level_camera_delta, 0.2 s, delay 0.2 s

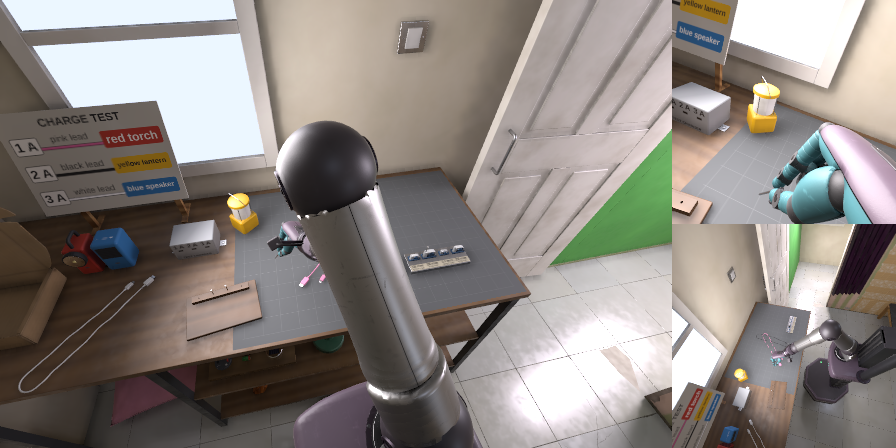R -150 662 513, -45 89 5, -25 -18 95, 0, tips 14 37 125, 17 51 125, 7 44 72, -10 40 64, -22 40 58. Base. Camera 808, 0 74 68, 100 0 0

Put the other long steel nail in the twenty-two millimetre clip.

R598497521506517523500t501504500i500500500m500500500r500500500l500500500 B500500500
